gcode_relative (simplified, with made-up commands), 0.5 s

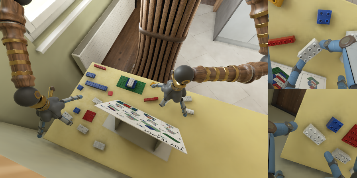R 744 -374 750, 0 0 -100, 30 95 0, 105, tips 0 -62 179, 145 0 158, 0 63 178, -146 0 157. L 430 186 754, 1 0 -100, -89 46 -1, 56, tips 0 37 178, 130 0 170, 0 -39 178, -130 0 170. Base. Camera 785 94 1493, -43 -16 -89, -35 94 0

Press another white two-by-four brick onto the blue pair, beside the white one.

T1 G91 G1 X0.1 Y-0.2 Z-0.5 A0.1 B0.1 C0.0 S106.0
T2 G91 G1 X-18.1 Y-110.5 Z16.3 A-0.1 B0.2 C2.5 S41.5
T2 M100 (index) -7.2 0.0 4.2
T2 M100 (ring) 7.2 0.0 4.0
